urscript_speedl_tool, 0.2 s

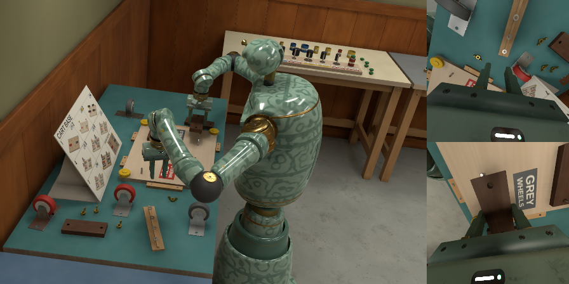R 40 974 1830, -1 100 0, -100 -1 6, 55. L -85 914 1305, 0 100 0, -95 1 -30, 31. Base. Camera 1073, 6 50 86, 99 -12 0

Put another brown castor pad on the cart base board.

speedl(in_tool([0.056, -0.061, 0.041, 0.00, 0.01, 0.03]), a=5) # right
rq_move(150) # right
speedl(in_tool([0.000, 0.000, 0.000, 0.00, 0.00, 0.00]), a=5) # left
rq_move(184) # left
set_base([0.000, 0.000, 0.00])
